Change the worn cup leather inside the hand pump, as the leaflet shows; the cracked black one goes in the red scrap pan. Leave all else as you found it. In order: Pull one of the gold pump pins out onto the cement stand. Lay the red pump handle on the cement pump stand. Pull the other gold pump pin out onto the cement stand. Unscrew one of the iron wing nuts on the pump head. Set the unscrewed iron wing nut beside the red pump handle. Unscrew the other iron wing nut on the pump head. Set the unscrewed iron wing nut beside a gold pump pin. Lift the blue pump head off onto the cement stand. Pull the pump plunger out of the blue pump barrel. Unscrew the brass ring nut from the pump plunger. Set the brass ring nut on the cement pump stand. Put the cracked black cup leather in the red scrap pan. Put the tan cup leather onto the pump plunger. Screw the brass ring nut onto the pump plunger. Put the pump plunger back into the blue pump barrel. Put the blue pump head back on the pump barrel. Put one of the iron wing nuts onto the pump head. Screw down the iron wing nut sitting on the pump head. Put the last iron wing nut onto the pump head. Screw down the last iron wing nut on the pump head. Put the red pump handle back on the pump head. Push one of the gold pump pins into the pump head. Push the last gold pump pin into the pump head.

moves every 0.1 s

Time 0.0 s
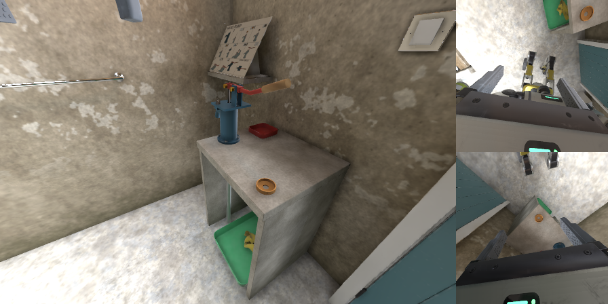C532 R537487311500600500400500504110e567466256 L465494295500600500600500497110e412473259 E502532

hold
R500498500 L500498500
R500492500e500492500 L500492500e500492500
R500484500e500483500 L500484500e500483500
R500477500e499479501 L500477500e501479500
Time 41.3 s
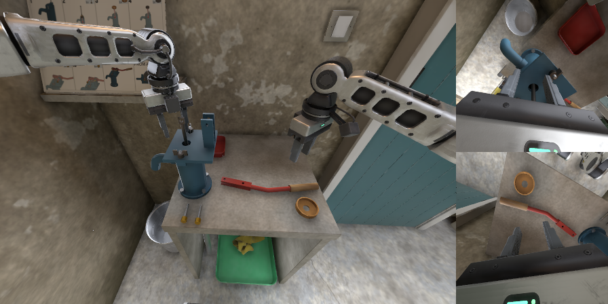C541 R552578335500600500416500446044e602541287 L463569350500600500586500551048e414507297 E503541

R503484499500519500500e503485499 L518500497
R503485499500519500500e503485499 L515500507
R502486499500518500500e503483499 L511500514500502499500
R503486500500518500500e502488499 L504500519
R503485500500519500500e501492500 L496500521
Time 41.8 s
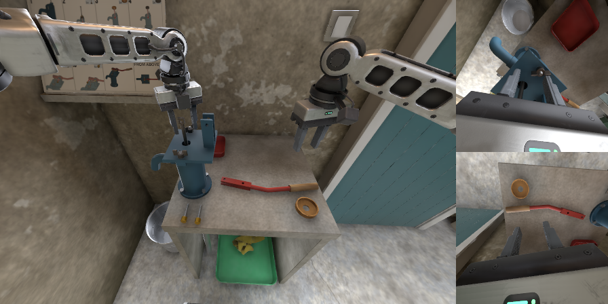C541 R553570335500600500402500479044e604532286 L468569355500600499587500549047e421508300 E503541

R502485499500519500500e500490499 L487500519501501500500
R502486500500518500500e502485498 L482500513
R502485500500518500500e501484498 L482500503
R502485499500519500500e500489499 L484500494
R502486499499519500500e501486497 L489501486500501501500
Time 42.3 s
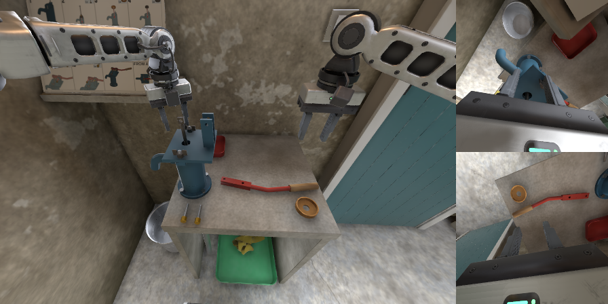C541 R554562334500600500401500512044e604525286 L461568358501600500588500548048e418508300 E503541

R501485499500518500516e501484497 L496500481
R502486499500518500500e500489498 L505500480499501500500
R502487499500519500500 L513499482499501500500
R500490500500519500500 L517499489500502500500
R499492501500518500500e499491499 L518499497
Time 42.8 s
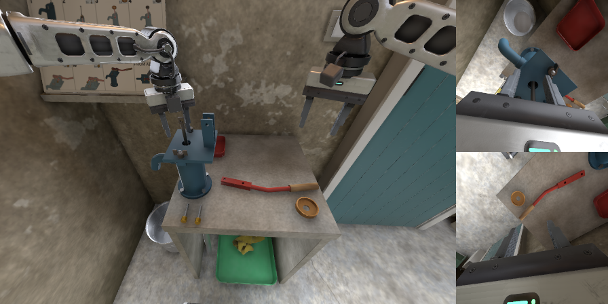C541 R555555334500600500413500550060e604519285 L465568350500600500589500546047e415506297 E503541

R499494501500518500500e499487498 L515500506
R498495501500518500500e498490499 L512500513499501499500
R498495502500519500500 L504500519500502499500
R498495502500519500500 L495500522
R498495502500518500500 L487500519
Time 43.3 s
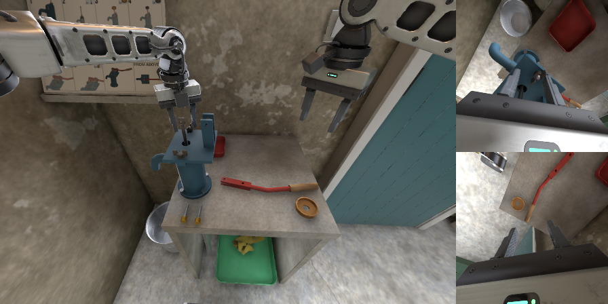C541 R554552335500600500434500575060e602515285 L467568357500600499590500544048e422508301 E503541

R498495502500518500500 L483500513500501500500
R498495501500519500500 L483500503
R498495501500519500500 L484500494
R498495502500518500500 L488500486501501501500
R497495501500518500500 L496500481
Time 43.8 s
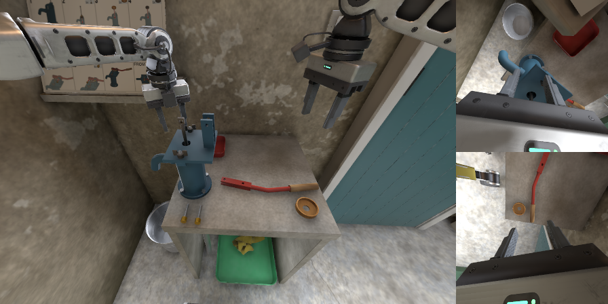C541 R553549336500600500464500593060e601513286 L459568357500600500590500543048e416509299 E503541

R498495501500519500500 L505500480
R498495501501518500500e498493499 L512500481499501500500
R498495501501517500500 L516500488
R499496501500515500500 L517499498500501500500
R499498501500511500500 L515499507
